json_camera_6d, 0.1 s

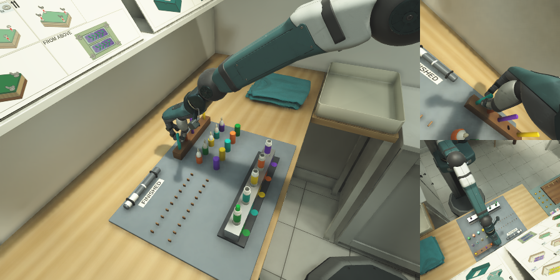R -98 -8 740, 1 72 70, -88 -32 34, 0, tips 15 35 125, 16 57 126, 6 43 74. Camera 1383, -4 -73 -68
{"arm": {"position": [-0.098, -0.008, 0.740], "rotation": [-0.467, 0.617, -0.633, -0.884, -0.320, 0.340], "gripper": 0.000, "thumb": [0.015, 0.035, 0.125], "index": [0.016, 0.057, 0.126], "middle": [0.006, 0.043, 0.074]}}

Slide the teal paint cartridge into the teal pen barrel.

{"arm": {"position": [-0.098, -0.012, 0.736], "rotation": [-0.468, 0.618, -0.632, -0.884, -0.320, 0.341], "gripper": 0.000, "thumb": [0.016, 0.045, 0.121], "index": [0.017, 0.048, 0.123], "middle": [0.006, 0.043, 0.072]}}
